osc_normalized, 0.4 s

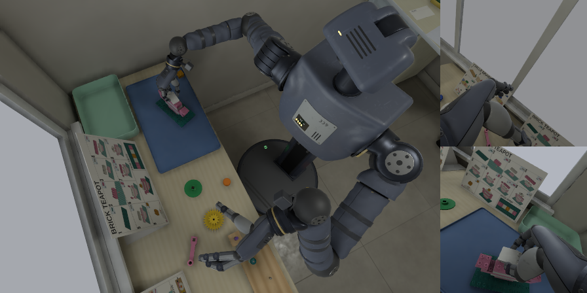R 318 -520 159, 2 25 -97, 100 -7 0, 15, tips 15 26 124, 16 67 125, 6 45 62, -10 42 56, -22 41 51. L 551 50 542, 46 -75 -48, -84 -54 4, 96, tips 15 12 123, 21 -106 124, 4 -106 125, -13 -107 122, -28 -104 102. Base. Camera 558 85 1160, -23 -27 -93, -76 65 0

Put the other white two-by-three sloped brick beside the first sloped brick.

[-0.035, 0.010, -0.139, -0.008, 0.008, 0.249, 1.00, 0.000, 0.000, 0.000, 0.000, 0.000, 0.000, 0.000, 0.000, 0.000, 0.000, 0.000, 0.000, 0.000, 0.000, 0.000, 0.000, 0.000, 0.000, 0.000, 0.000, 0.000, -1.00, 0.000, 0.000, 0.000, 0.000, 0.000, 0.000, 0.000, 0.000, 0.000, 0.000, 0.000, 0.000, 0.000, 0.000, 0.000, 0.000, 0.000, 0.000]
